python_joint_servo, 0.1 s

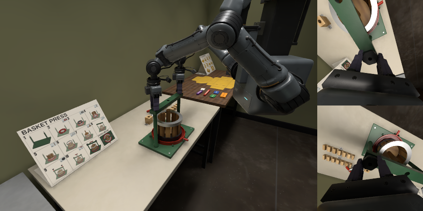R joints 135 35 -118 120 -72 31 167, 412 -175 290, 0 0 -100, -6 100 0, 42. L joints 136 1 -140 84 -46 50 -165, 551 67 291, 0 1 -100, -40 92 0, 42. Torso joints 346. Base. Camera 465 823 664, 8 -90 -44, -100 -8 -2
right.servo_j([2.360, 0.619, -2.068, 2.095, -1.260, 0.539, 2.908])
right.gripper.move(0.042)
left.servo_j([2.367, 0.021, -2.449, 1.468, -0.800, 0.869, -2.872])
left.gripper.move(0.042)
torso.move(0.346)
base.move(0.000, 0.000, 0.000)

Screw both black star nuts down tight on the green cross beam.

right.servo_j([2.358, 0.618, -2.067, 2.091, -1.262, 0.538, 2.918])
right.gripper.move(0.030)
left.servo_j([2.367, 0.021, -2.451, 1.468, -0.796, 0.870, -2.882])
left.gripper.move(0.030)
